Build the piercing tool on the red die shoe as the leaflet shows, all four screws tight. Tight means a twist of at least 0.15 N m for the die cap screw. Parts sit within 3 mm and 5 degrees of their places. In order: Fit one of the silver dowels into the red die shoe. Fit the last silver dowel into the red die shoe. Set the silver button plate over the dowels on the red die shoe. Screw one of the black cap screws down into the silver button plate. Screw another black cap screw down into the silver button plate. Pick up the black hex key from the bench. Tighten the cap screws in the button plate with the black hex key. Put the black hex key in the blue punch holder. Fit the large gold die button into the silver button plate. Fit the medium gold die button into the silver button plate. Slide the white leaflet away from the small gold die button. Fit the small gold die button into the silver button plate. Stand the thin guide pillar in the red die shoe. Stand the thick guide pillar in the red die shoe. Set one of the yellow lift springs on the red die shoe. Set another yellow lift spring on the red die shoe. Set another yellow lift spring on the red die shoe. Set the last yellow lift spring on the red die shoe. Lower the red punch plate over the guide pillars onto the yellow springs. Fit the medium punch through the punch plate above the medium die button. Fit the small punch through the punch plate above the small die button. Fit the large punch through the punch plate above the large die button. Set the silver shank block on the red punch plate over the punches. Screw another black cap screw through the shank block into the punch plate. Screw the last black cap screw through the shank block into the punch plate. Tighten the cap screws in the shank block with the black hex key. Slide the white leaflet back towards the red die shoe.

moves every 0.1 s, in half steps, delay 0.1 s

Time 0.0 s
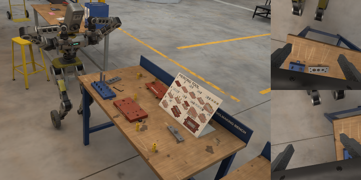C531 R373706710500600500582500557110e304664695 L421698758500600500582500557110e470657809

hold
B500500498
B500500494
B500500487
B500500480
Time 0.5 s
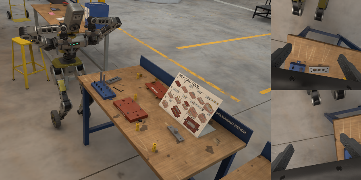C531 R372706710500600500583500556110e303664696 L420698757500600500583500556110e470657808

B500500474
B500500469
B500500463
R498500500 B500500456
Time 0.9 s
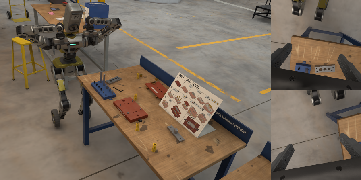C531 R365706710500600500587500548110e295664701 L417698752500600500587500549110e471657800

B500500451
L498500500 B500500446
B500500442
B500500437
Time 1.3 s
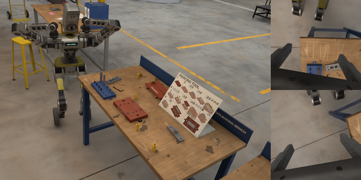C531 R351706710500600500594500534110e282664712 L409698744500600500594500534110e470657783

B500500433
B500500430
B500500427
B500500424
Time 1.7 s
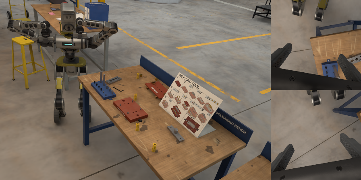C531 R333706715500600500599500513110e266664730 L397698735500600500599500514110e465657761

B500500421
B500500419
B500500418
B500500418
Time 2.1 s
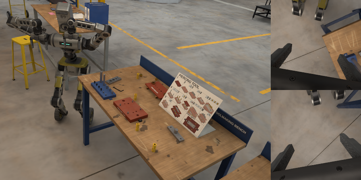C531 R314706724500600500599500489110e253664755 L381698728500600500599500489110e454657737

B500500418
B500500418
L498500500 B500500418
B500500420
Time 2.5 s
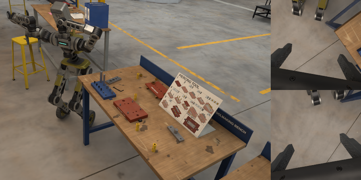C531 R298706738500600500593500464110e247664784 L364698725500600500593500464110e436657716

L500500500 B500500422
B500500424
B500500426
B500500429
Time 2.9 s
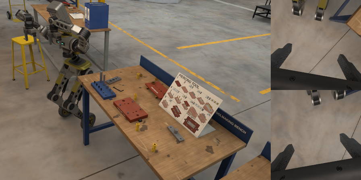C531 R286706756500600500582500442110e247664812 L347698727500600500582500443110e414657700

B500500433
B500500437
B500500442
B500500446
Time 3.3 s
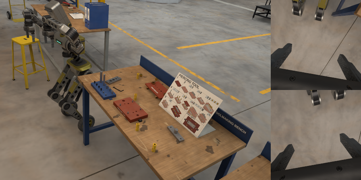C531 R280706772500600500568500427110e254664836 L333698731500600500568500427110e393657691

B500500451
B500500457
B500500463
L500500498 B500500468
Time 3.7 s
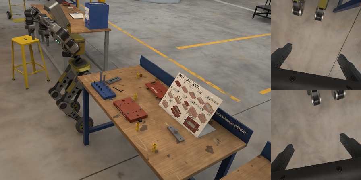C531 R277706784500600500557500418110e261664852 L324698736500600500557500418110e377657687

B500500474
B500500480
R500500498 B500500487
L502500500 B500500493
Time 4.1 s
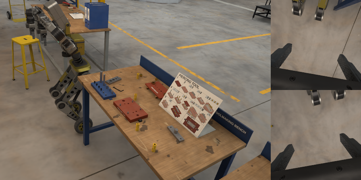C531 R277706790500600500551500414110e266664860 L320698739500600500551500414110e368657686

hold
hold
hold
hold
B503500504
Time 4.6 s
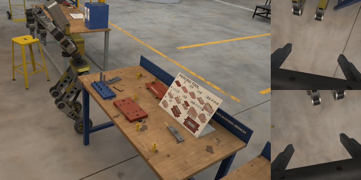C531 R277706791500600500550500413110e267664861 L320698739500600500550500413110e367657686

B506500509
B509500514
B511500518
B514500523
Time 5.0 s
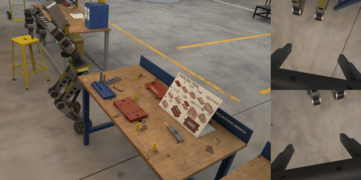C531 R274706787500600500553500415110e264664858 L319698737500600500553500415110e367657685

B517501527
B520501532
R500500498 B522501536
B525501540
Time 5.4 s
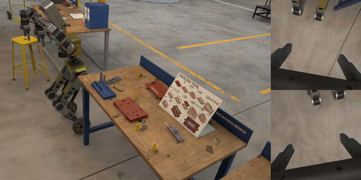C531 R269706774500600500560500420110e253664845 L318698729500600500560500420110e370657682

B528501544
L500500498 B530501548
B532501552
B534502556
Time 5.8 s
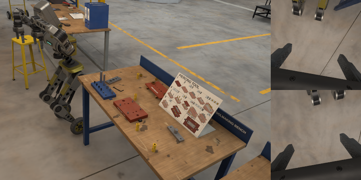C531 R262706754500600500571500429110e237664823 L317698716500600500571500430110e375657677

B536502559
R500500498 B539502562
B541502565
B542503569
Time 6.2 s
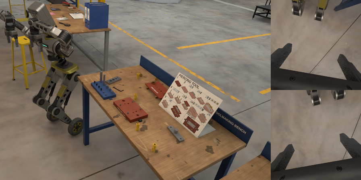C531 R258706727500600500583500444110e220664791 L319698699500600500583500444110e383657673

B544503571
L502500500 B545503573
B547503575
B548504578
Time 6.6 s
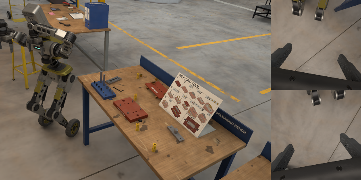C531 R259706693500600500593500464110e209664748 L325698680500600500593500464110e394657669

B549504580
B550504581
B551504582
B551504583
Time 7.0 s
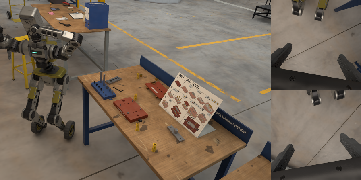C531 R270706658500600500599500488110e208664699 L337698662500600500599500488110e406657667

B551504584
R502500500 B552504584
B552504584
B552504584
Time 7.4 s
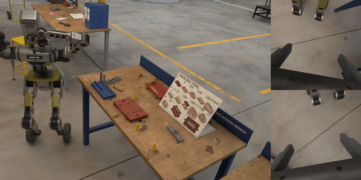C531 R291706624500600500599500514110e219664648 L354698646500600500599500514110e420657669

B552504584
B552504584
B551504583
B551504582
